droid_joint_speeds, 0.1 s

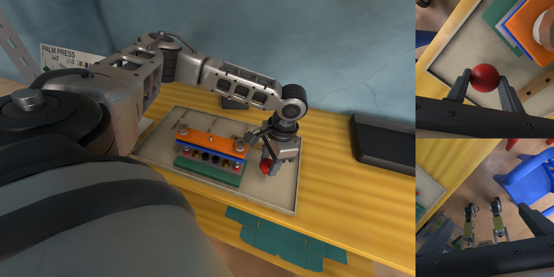R joints 115 31 -91 102 -67 97 -107, 393 -91 332, 0 0 -100, 0 -100 0, 110. L joints 80 52 -97 103 81 -77 -155, 430 230 74, 0 0 -100, 47 88 0, 46. Torso joints 413. Base. Head 53 45. Camera 89 65 509, 43 57 -70, 80 -60 0

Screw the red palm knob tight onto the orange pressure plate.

[0.00, -0.01, 0.00, -0.01, 0.00, 0.01, -0.01, 0.00, 0.33, 0.36, 0.27, 0.23, 0.32, -0.47, 0.47, 0.66, -0.004, 0.000, 0.000, 0.00, 0.00, 0.00]
